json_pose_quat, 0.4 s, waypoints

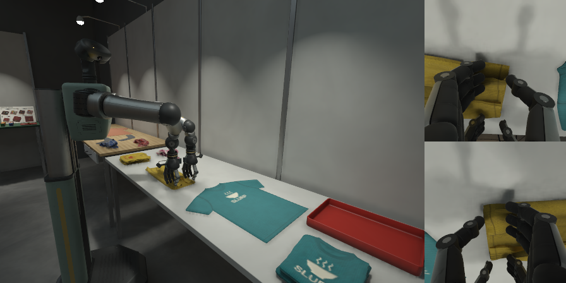R 440 -141 44, 0 0 -100, -34 94 0, 34, tips 0 -27 145, 23 25 147, 0 25 147, -23 25 146. L 562 -96 42, 0 0 -100, 33 -94 0, 34, tips 0 27 145, 23 -25 147, 0 -25 147, -23 -24 147. Base. Camera 226 -1251 533, 37 90 -22, 93 -38 1
{"right": {"position": [0.440, -0.141, 0.044], "rotation": [0.002, 0.173, -0.985, 0.000], "gripper": 0.034, "thumb": [0.000, -0.027, 0.145], "index": [0.023, 0.025, 0.147], "middle": [0.000, 0.025, 0.147], "ring": [-0.023, 0.025, 0.146]}, "left": {"position": [0.562, -0.096, 0.042], "rotation": [0.001, 0.985, 0.170, -0.002], "gripper": 0.034, "thumb": [0.000, 0.027, 0.145], "index": [0.023, -0.025, 0.147], "middle": [0.000, -0.025, 0.147], "ring": [-0.023, -0.024, 0.147]}, "base": [0.000, 0.000, 0.000]}

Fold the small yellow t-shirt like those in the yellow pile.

{"right": {"position": [0.436, -0.132, 0.026], "rotation": [0.004, 0.170, -0.985, 0.000], "middle": [0.000, 0.025, 0.146]}, "left": {"position": [0.558, -0.088, 0.024], "rotation": [0.001, 0.985, 0.170, -0.003], "index": [0.023, -0.024, 0.147], "ring": [-0.023, -0.025, 0.147]}}
